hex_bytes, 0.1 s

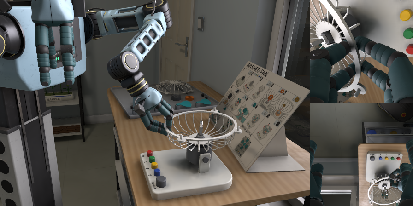R -174 112 485, 0 100 0, -25 0 97, 112, tips 19 -66 131, 19 66 131, -19 66 131, -19 -66 131. L 36 341 713, 55 84 -3, -82 54 17, 0, tips 21 -2 127, 19 -9 132, -19 -6 130, -19 4 129. Base. Camera 483, 0 34 94, 100 -1 0

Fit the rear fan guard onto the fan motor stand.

800800800800800800000800800800800800800800800800800800800800800800800800800FFF800800800800800800800800800800800800800800800
